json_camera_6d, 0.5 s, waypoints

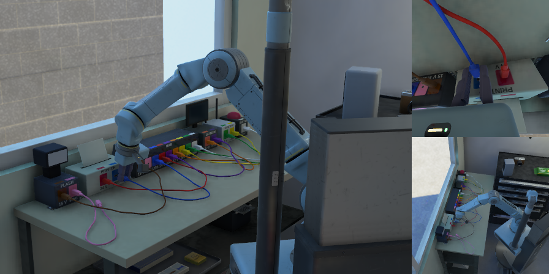R -248 118 1675, -22 87 44, -62 23 -75, 16. Base. Camera 651, 1 -96 -29
{"arm": {"position": [-0.248, 0.118, 1.675], "rotation": [0.755, 0.439, -0.487, -0.617, 0.227, -0.754], "gripper": 0.016}, "base": [0.000, 0.000, 0.000]}

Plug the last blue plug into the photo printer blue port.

{"arm": {"position": [-0.255, 0.116, 1.679], "rotation": [0.755, 0.439, -0.487, -0.617, 0.227, -0.754], "gripper": 0.000}, "base": [0.000, 0.000, 0.000]}
